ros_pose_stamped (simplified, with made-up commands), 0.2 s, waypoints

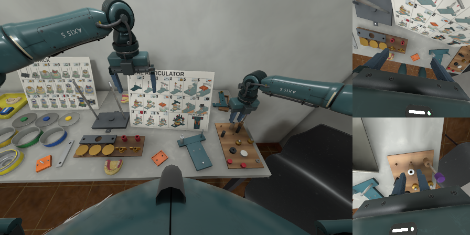R 518 -300 79, 0 0 -100, 10 -99 0, 30. L 505 126 270, 0 0 -100, 0 -100 0, 110. Base. Head -2 47. Camera 109 -2 536, 69 -2 -73, -3 -100 0
right_pose: {position: {x: 0.5182, y: -0.2998, z: 0.0793}, orientation: {x: -0.999, y: -0.051, z: 0.000, w: 0.001}}
right_gripper: {position: 0.0297}
left_pose: {position: {x: 0.5048, y: 0.1259, z: 0.2699}, orientation: {x: 1.000, y: 0.001, z: 0.000, w: 0.000}}
left_gripper: {position: 0.1100}
base: {forward: 0.0000, left: 0.0000, turn_left: 0.000}
head: {pan: -0.030, tilt: 0.815}

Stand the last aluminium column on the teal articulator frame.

right_pose: {position: {x: 0.5182, y: -0.2988, z: 0.0643}, orientation: {x: -0.999, y: -0.051, z: 0.000, w: 0.001}}
left_pose: {position: {x: 0.5047, y: 0.1258, z: 0.2700}, orientation: {x: 1.000, y: 0.001, z: 0.000, w: 0.000}}
